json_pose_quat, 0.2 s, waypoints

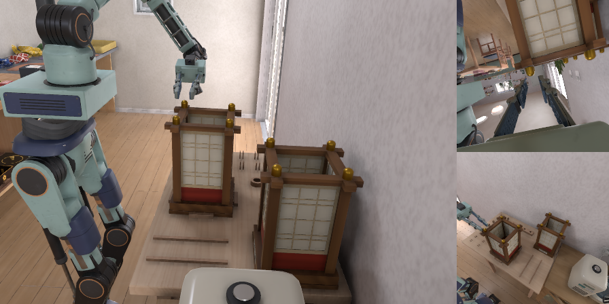R 339 50 314, -1 -98 -21, 100 -1 0, 31. Base. Camera 473 -1001 601, 0 91 -41, 100 2 4
{"arm": {"position": [0.339, 0.050, 0.314], "rotation": [0.442, 0.555, 0.547, -0.445], "gripper": 0.031}, "base": [0.000, 0.000, 0.000]}

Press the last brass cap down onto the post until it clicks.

{"arm": {"position": [0.339, 0.049, 0.326], "rotation": [0.369, 0.609, 0.590, -0.380]}}
